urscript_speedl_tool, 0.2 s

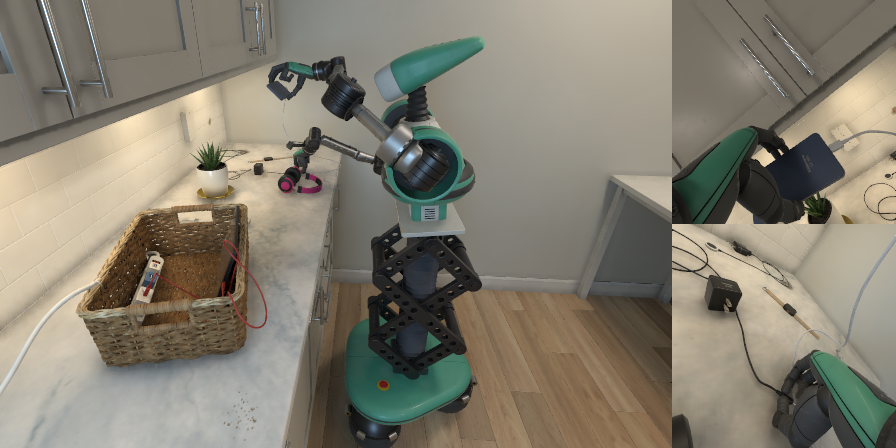R -155 585 1588, -3 100 5, -51 -6 86, 0, tips 18 36 105, 19 54 108, 7 45 62, -10 42 56, -22 42 51. L -196 198 1416, -69 72 5, 72 69 -9, 65, tips 14 -5 124, 24 -85 125, 6 -85 125, -10 -43 56, -22 -42 51. Base. Camera 1494, 0 47 88, 100 -1 0

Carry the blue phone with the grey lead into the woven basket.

speedl(in_tool([0.027, 0.000, -0.004, 0.00, 0.00, 0.00]), a=5) # right
rq_move(255) # right
set_thumb([0.000, 0.000, 0.000]) # right
set_index([0.000, 0.000, 0.000]) # right
set_middle([0.000, 0.000, 0.000]) # right
set_ring([0.000, 0.000, 0.000]) # right
set_little([0.000, 0.000, 0.000]) # right
speedl(in_tool([0.000, 0.000, 0.000, 0.00, 0.00, 0.00]), a=5) # left
rq_move(121) # left
set_thumb([0.000, 0.000, 0.000]) # left
set_index([0.000, 0.000, 0.000]) # left
set_middle([0.000, 0.000, 0.000]) # left
set_ring([0.000, 0.000, 0.000]) # left
set_little([0.000, 0.000, 0.000]) # left
set_base([0.000, 0.000, 0.00])
